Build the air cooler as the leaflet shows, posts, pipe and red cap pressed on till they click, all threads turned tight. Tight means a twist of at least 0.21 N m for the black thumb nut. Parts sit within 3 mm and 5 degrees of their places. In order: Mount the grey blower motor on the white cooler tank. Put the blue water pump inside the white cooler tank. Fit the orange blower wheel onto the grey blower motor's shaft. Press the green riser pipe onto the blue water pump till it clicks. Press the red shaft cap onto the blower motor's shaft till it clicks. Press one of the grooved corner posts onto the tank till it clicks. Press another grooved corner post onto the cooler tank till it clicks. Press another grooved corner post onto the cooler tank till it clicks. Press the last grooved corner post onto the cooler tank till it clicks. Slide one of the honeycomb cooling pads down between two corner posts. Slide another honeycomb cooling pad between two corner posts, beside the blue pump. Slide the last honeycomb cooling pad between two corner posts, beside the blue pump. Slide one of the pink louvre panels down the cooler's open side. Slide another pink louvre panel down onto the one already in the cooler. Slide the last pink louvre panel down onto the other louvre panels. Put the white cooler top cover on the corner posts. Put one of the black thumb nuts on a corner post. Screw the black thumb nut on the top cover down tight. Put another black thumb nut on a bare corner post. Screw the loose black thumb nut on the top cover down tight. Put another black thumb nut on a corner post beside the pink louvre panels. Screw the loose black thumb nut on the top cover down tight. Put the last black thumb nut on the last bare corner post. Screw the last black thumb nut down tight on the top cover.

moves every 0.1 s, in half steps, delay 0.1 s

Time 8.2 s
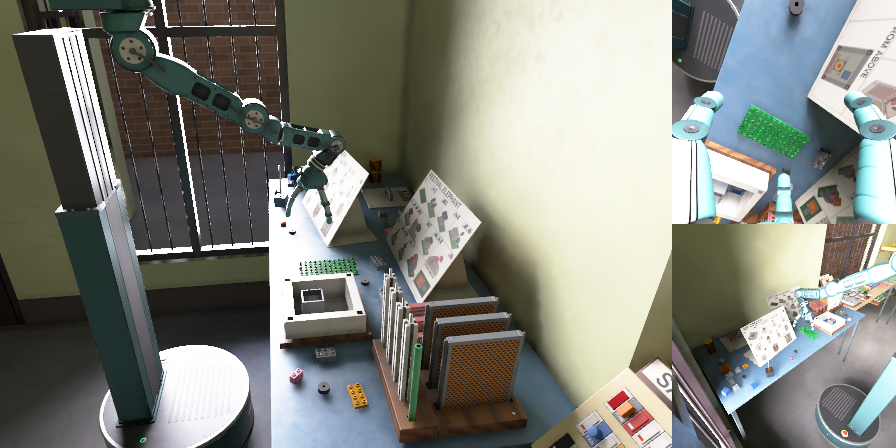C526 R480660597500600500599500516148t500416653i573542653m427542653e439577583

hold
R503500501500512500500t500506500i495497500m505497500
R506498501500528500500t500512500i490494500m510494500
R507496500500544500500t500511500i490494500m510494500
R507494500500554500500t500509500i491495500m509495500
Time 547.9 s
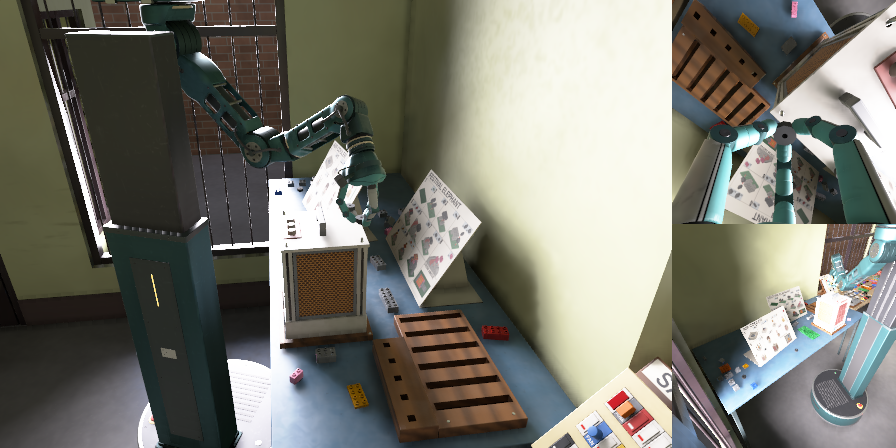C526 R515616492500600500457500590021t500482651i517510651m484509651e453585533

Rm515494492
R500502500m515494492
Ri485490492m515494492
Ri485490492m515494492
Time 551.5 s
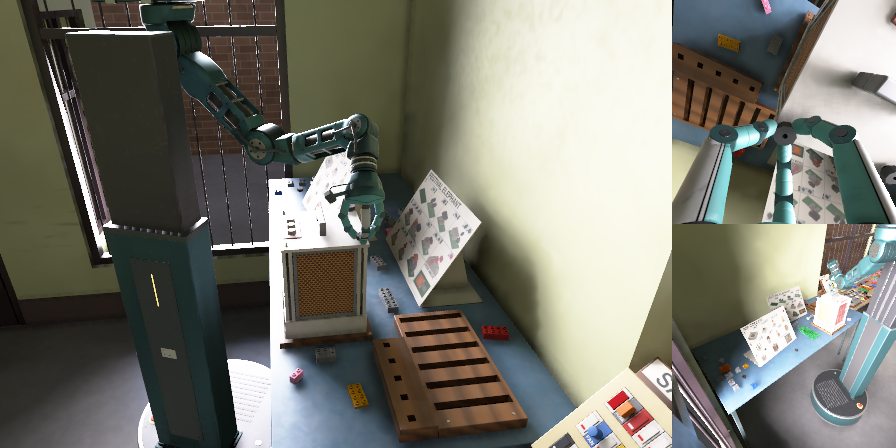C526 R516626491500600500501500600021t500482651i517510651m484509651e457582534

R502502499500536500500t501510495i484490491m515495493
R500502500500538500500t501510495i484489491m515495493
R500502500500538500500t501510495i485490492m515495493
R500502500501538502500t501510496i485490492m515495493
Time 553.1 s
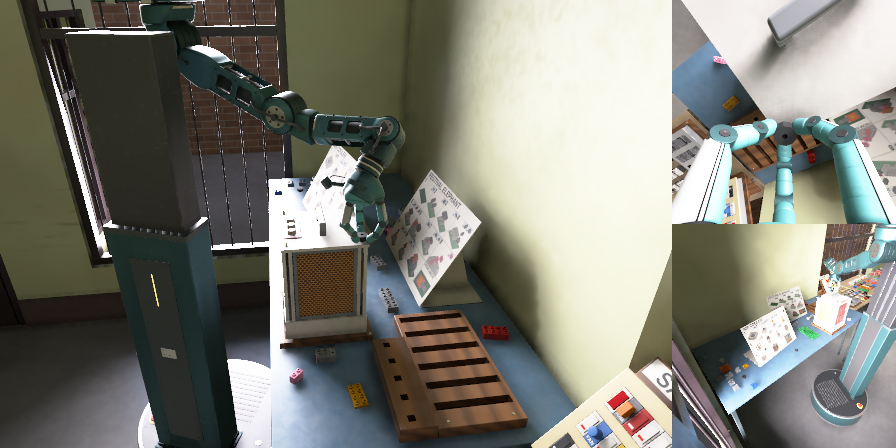C526 R515626491500600499579500561021t500482651i517510651m484509651e469562528

R501498502t500505498i493495497m507498497
R501496502502498499500t500499500i499500500m501500500
R501494502502496499500i501500500m499500500
R499494503500492500500t500499500i501501500m499501500
R499496503500492500500t500499499i502501499m498501499
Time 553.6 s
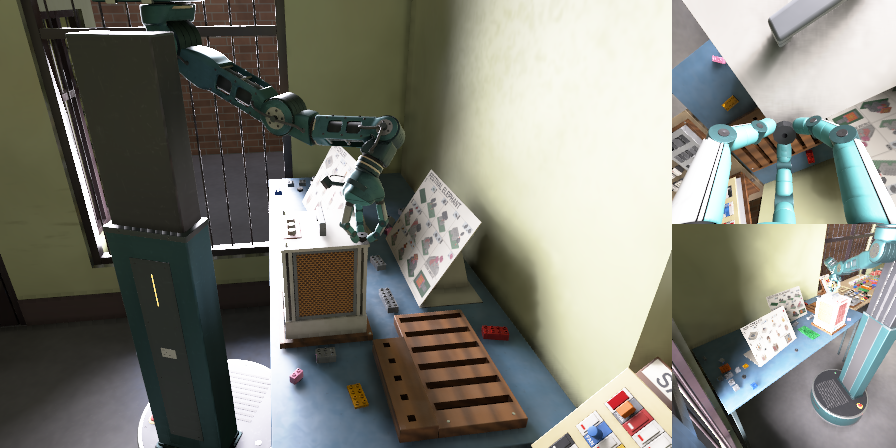C526 R516626491500600500578500563025t500480652i519511652m483510652e468564528

R499498503500494500500t500498499
R500500500500472500500i501500500
R500500500500436500500t500499500
R500502500500410500500m499501500
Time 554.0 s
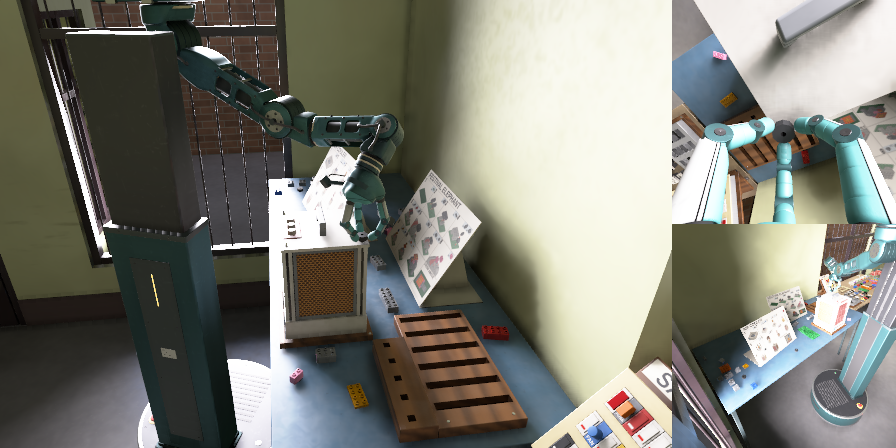C526 R516625491500600500567500574028t500478651i520511651m481511651e465570530

R498500501500404500500t500499501i501500501m498501501
R498500501498404501500t500498501m498501501
R497500499500402500500
R499500498500402500500i501501500
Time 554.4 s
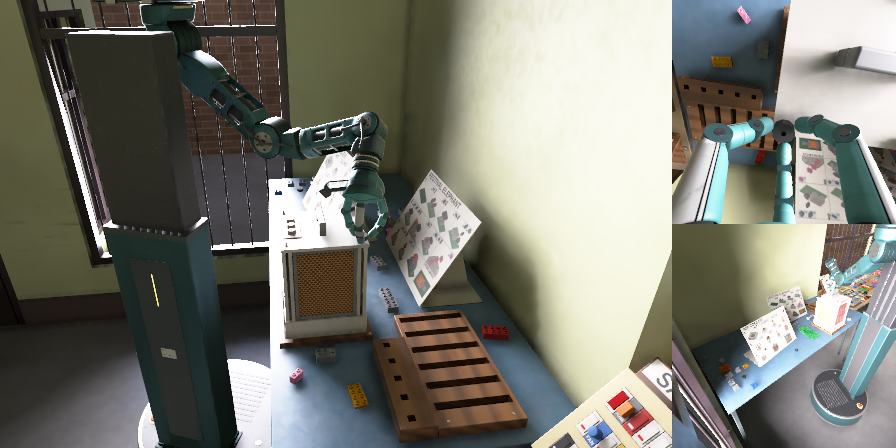C526 R516625491500600500505500600031t500476652i521512652m480512652e456583534

R499500498499402498500m499501500
R498500501499404498500
R497500499500404500500
R499498498500426500500
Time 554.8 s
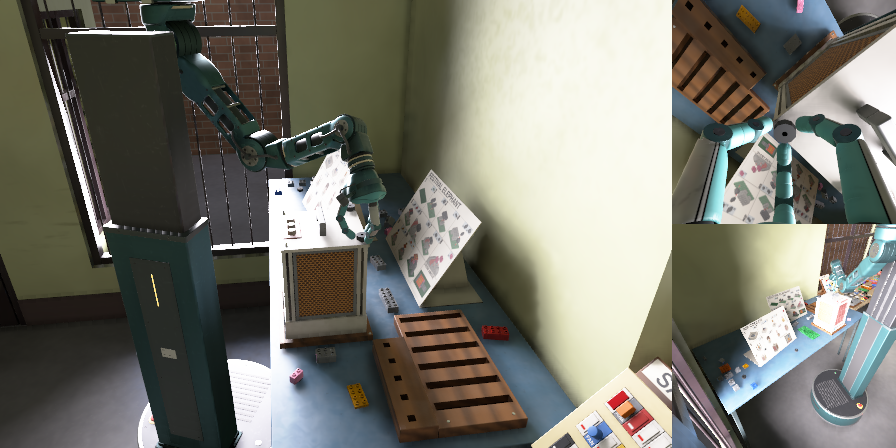C526 R516625491500600500440500580033t500475652i522512652m479512652e448589533

R501500497500464500500
hold
R500500500500500500500
hold
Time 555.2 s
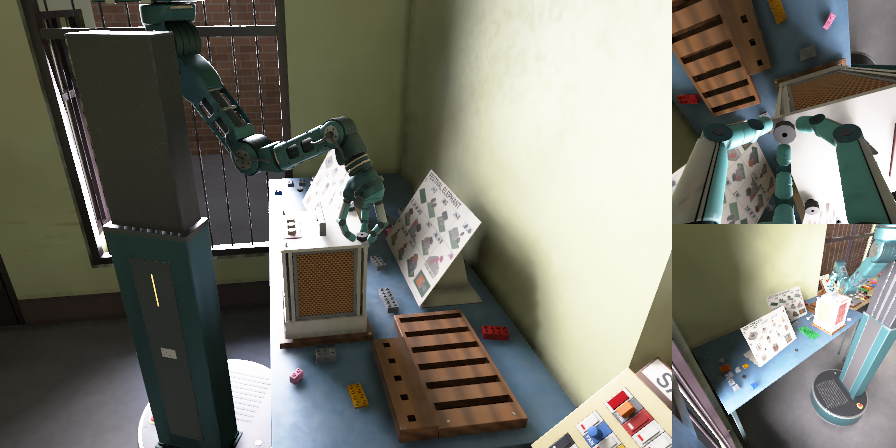C526 R516625491500600500422500563033t500475652i522512652m478513652e447590532

R498500501
Rt500504500i496498500m503498500
hold
R500500500500504500500t500504500i496498500
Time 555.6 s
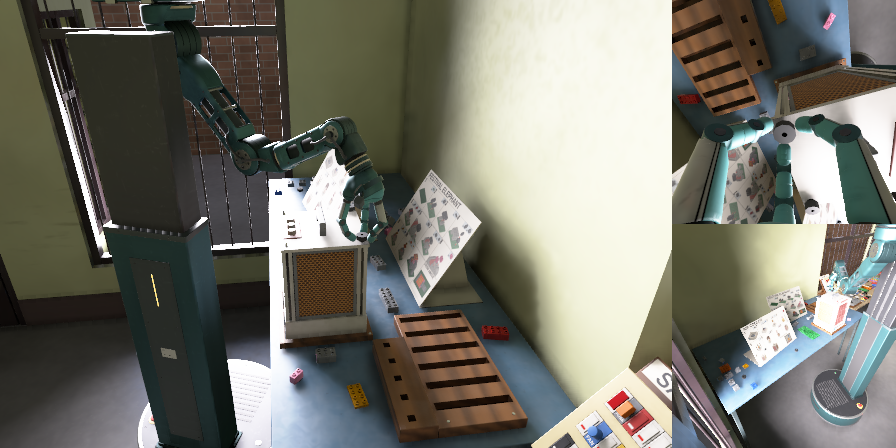C526 R516625491500600500422500563028t500478652i519511652m480511652e447590532

R500500500500506500500t500500501i499499500m501500500
R498500501500530500500t500503499i495497498m505497498
R498500501500566500500t500507497i490494495m509495496
R500500500500590500500t500505498i494496497m506496498
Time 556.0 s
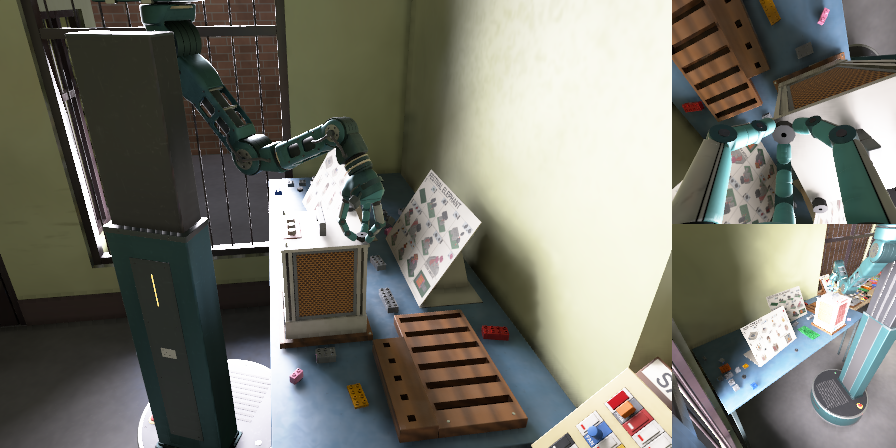C526 R515625491500600500439500579023t500480652i517510652m482510651e449589533

R503500501500598500500t500506497i494496497m507496497
R501500502500598500500t500507497i492495496m508495496
R500500500500598500500t500508496i490494495m510494495
R500500500500598500500t500509496i489493494m511493494
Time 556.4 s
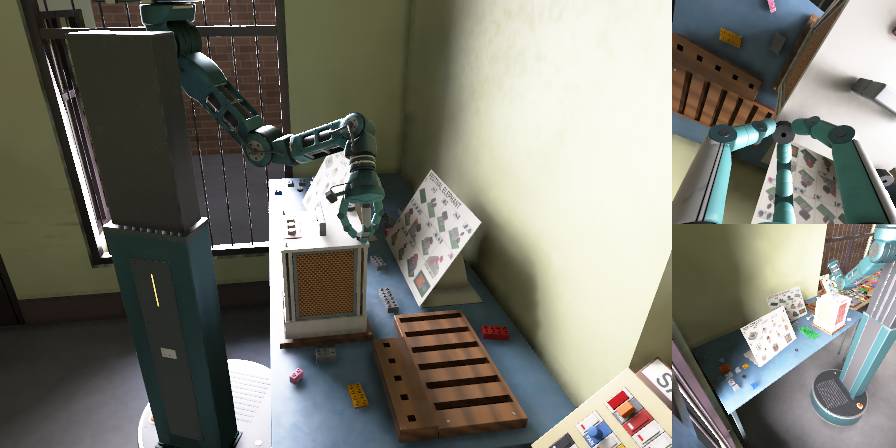C526 R515626491500600500504500600022t500480652i516509651m483510651e457583534

R500500500500600500500t500510495i488493493m512493493
R500498500500600500500t500511495i487492493m513492493
R502498499500598500500
R500498500498574501500
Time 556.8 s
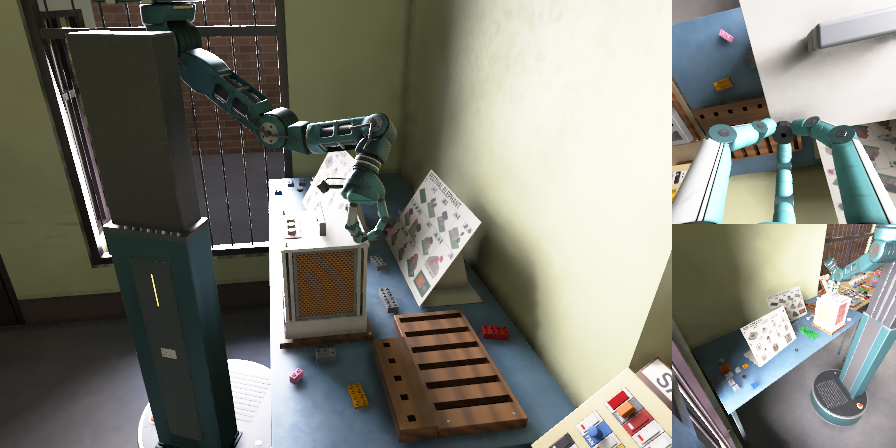C526 R516626491501600500568500573022t500481651i516509651m483510651e466568530

R498498501498536501500
hold
hold
R500498500t500508497i491494496m509494496
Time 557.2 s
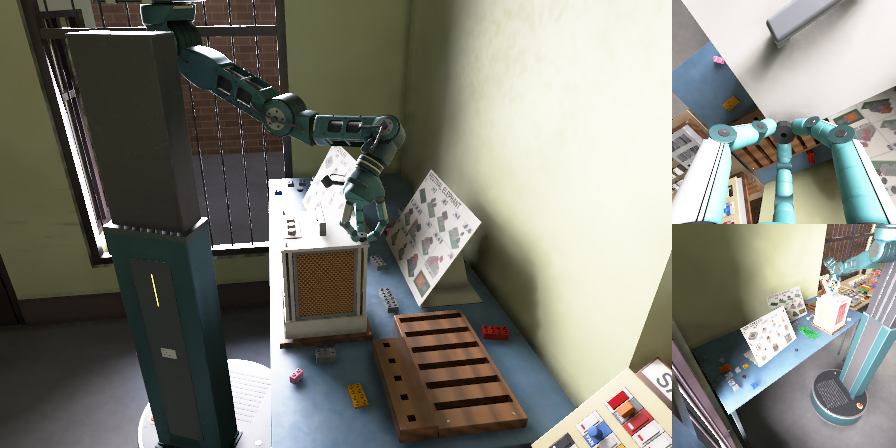C526 R515626491500600499579501562022t500481651i516509651m483510651e469564528

R500498500502498499500t500502499i497498499m503498499
R500498500502496499500t500499500i501500500m499500500
R500498500500488500500t500499500i501501500m499501500
R500500500500456500500t500498500i501501500m499501500
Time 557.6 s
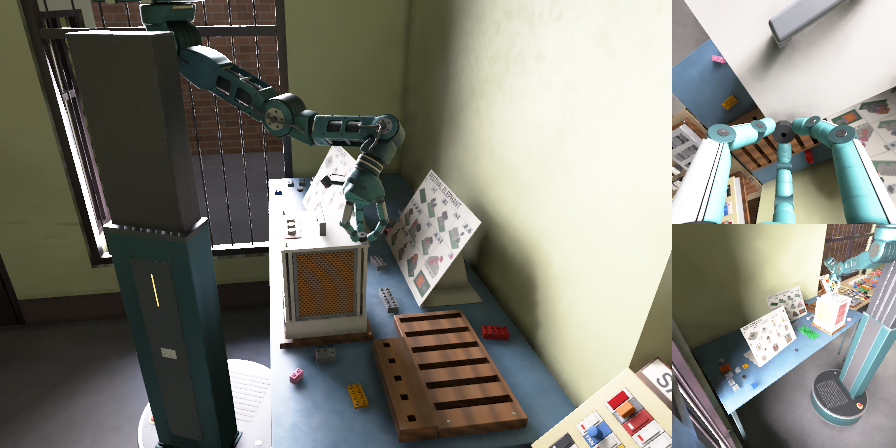C526 R515625491500600500576500565025t500479652i518510652m482511652e468564529

R500500500500422500500i501501499m499501499
R498502501500404500500
R497500499500402500500
R497500499500402500500
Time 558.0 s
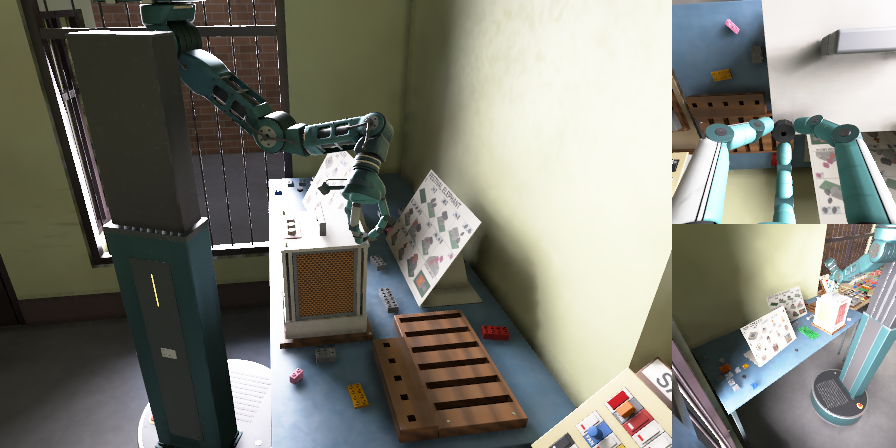C526 R516625491500600501525499597028t500477652i519511651m481511651e460579533

R497500499500402500500
R498500501500402500500t500499500i502501501m499501501
R500500500499402498500
R500500500499400498500
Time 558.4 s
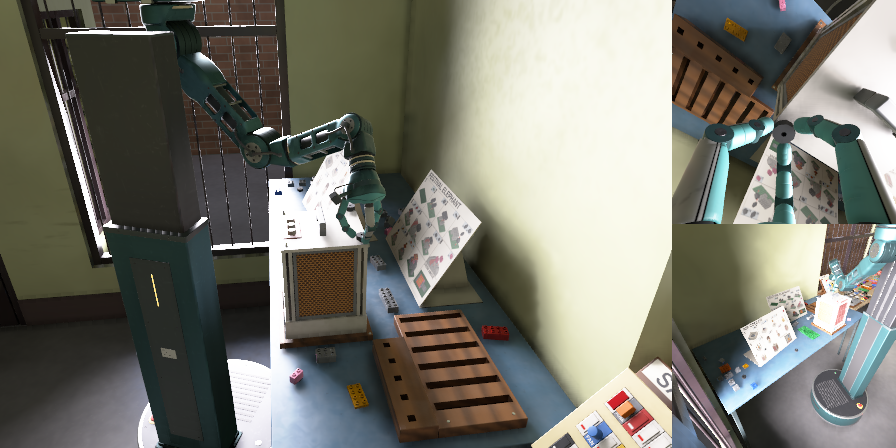C526 R516625491500600500457500590030t500477652i520512652m480512651e451588534

R497500499500408500500t500499501m499501501
R499500498500440500500i501501501
Rt500499500
hold
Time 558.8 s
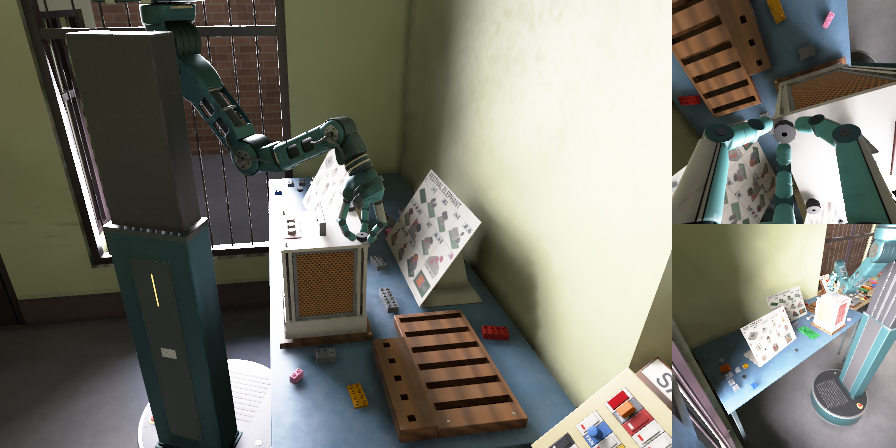C526 R516625491500600500422500563033t500475653i521512653m479512652e447590532

Rm499500500
R498500501t500503500i497498500m502499500
R497500499t500504500i495497500m504498500
R497500499500502500500t500505500
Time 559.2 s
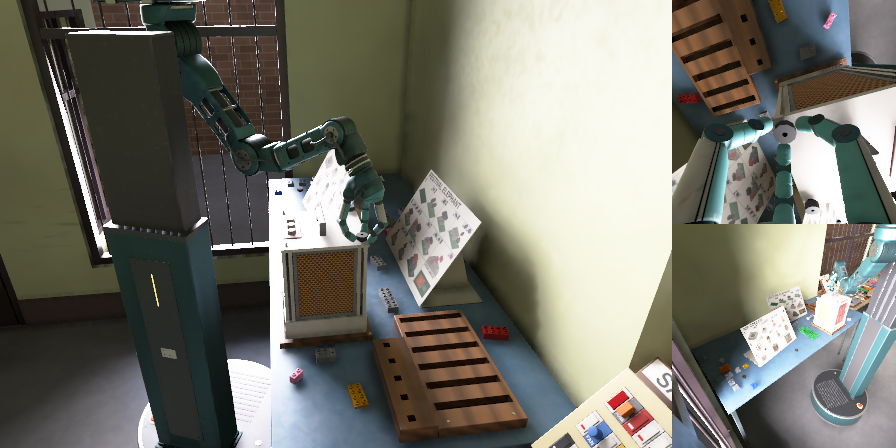C526 R515625491500600500422500563029t500478652i520511653m480511652e447590532

R499500498500504500500t500501500i497498499
R500500500500512500500t500504498i493496496m506497497
R501500502500544500500t500508496i488493493m511494494
R501500502500578500500i489494494
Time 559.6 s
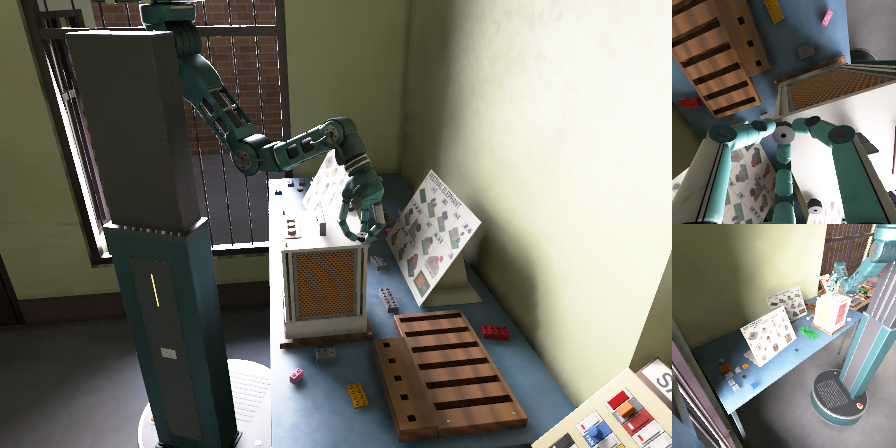C526 R515626491500600500432500573023t500480652i516509652m483510652e448590533

R501500502500596500500t500508497i489494495m511494495
R502498499498598501500t500509496i488493494m512493494
R502498499498598501500t500511495i486492493m513492493
R502498499500600500500i485491492m514492493
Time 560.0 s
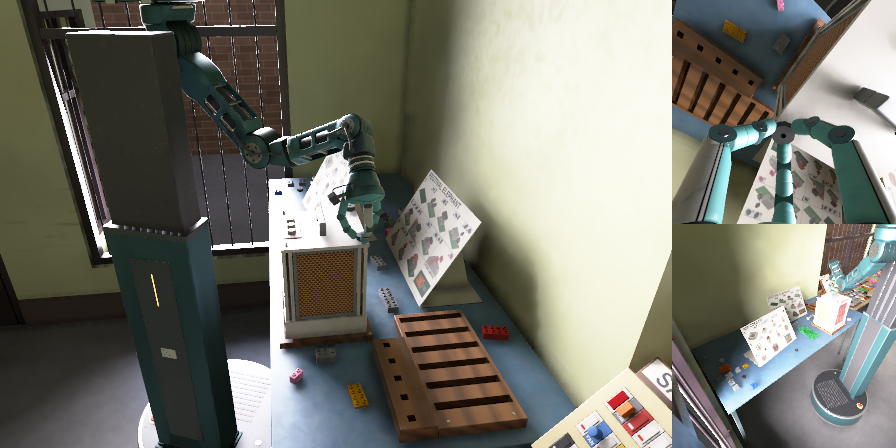C526 R515626491500600500493500600022t500481651i516509651m483510651e455584534

R502498499500600500500t500511495
R502498499500598500500
R502498499501598502500
R501498497501592502500
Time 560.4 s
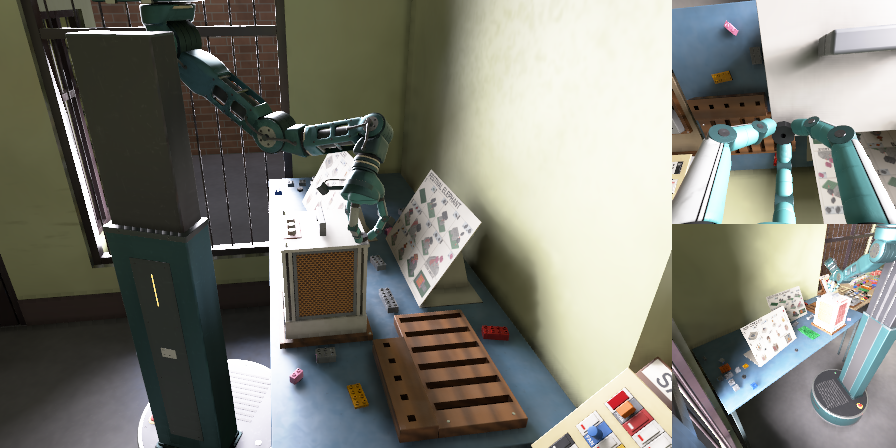C526 R515626491501600500559500581021t500481651i516509651m484509651e465571531

R499498498499560503500
R499496498500526500500
hold
hold
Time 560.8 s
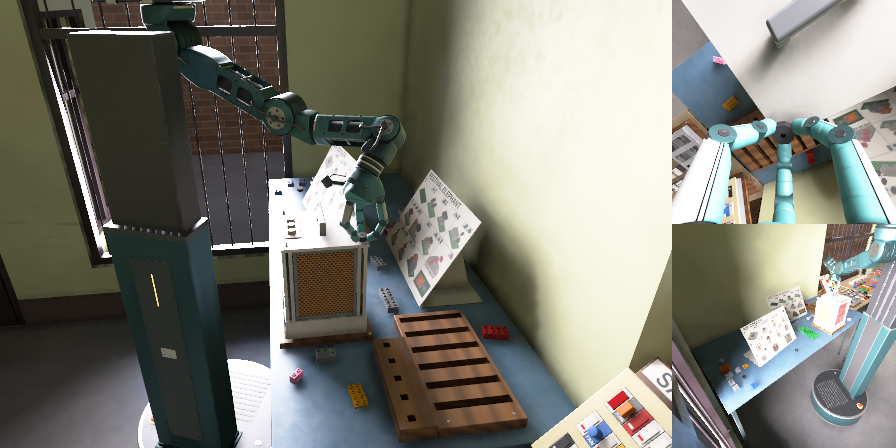C526 R515626491500600500579500561021t500481651i516509651m484510651e469563528

R499498498500498500500t500509497i489493495m510494495
Rt500503499i496498498m504498498
R499498498500494500500t500499500i501500500m499500500
R499498498502486499500t500499500
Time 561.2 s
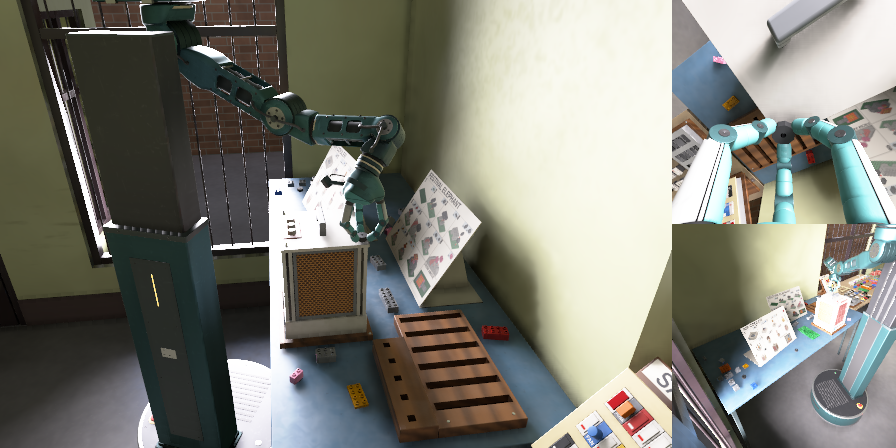C526 R515626491500600499578500563024t500480652i517510652m483510652e469564528

R500500500502456499500t500498500i501501500m499501500
R500500500500424500500t500498499i501501499m498501499
R498500501500406500500t500498499m498501500
R498500501500402500500
